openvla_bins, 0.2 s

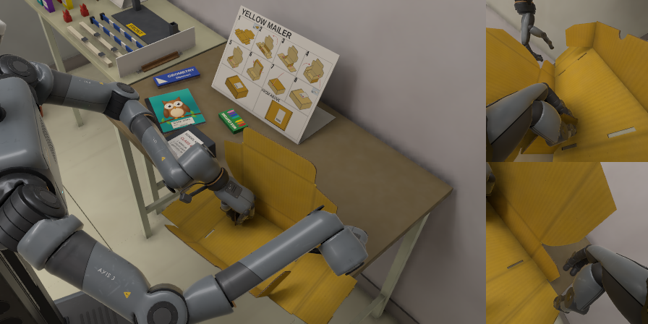R 235 225 1084, 8 67 74, 40 -70 59, 52, tips 16 13 124, 27 82 125, 6 81 124, -16 82 121. L -9 154 1233, 6 59 81, -91 -30 29, 0, tips 17 -30 123, 23 -46 124, 6 -43 122, -14 -43 54. Base. Camera 1833, 0 -69 -72

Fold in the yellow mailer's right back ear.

124 138 127 115 150 142 220 128 119 128 129 136 128 128 138 128 127 136 128 128 128 128 128 128 128 1 128 128 128 128 128 128 128 128 128 128 128 128 128 128 128
